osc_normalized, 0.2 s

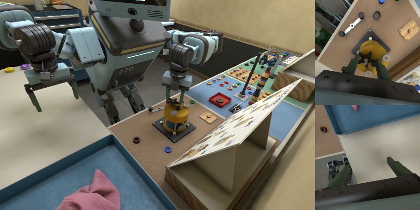R 295 -439 211, 0 0 -100, 0 -100 0, 110. L 471 -34 143, 0 1 -100, 87 48 0, 48. Base. Camera 862 -513 577, -57 55 -61, 66 75 6

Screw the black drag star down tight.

[0.000, 0.000, 0.000, 0.000, 0.000, 0.000, -1.00, 0.007, -0.008, 0.000, -0.005, -0.003, -0.676, 0.31, 0.000, 0.000, 0.000]
